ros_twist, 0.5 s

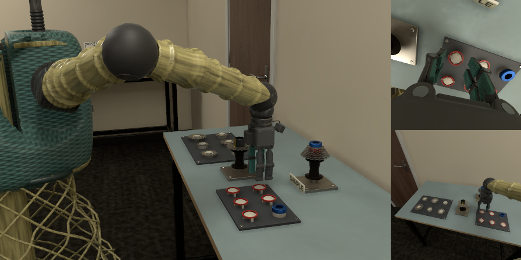R 582 -562 74, 0 1 -100, -21 -98 -1, 51. Base. Camera -96 -1577 564, 40 87 -28, 91 -42 -3

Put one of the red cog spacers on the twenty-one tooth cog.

twist: {linear: {x: -0.001, y: -0.002, z: -0.028}, angular: {x: 0.01, y: 0.00, z: 0.00}}
gripper: {position: 0.051}
cmd_vel: {linear: {x: 0.000, y: 0.000}, angular: {z: 0.000}}
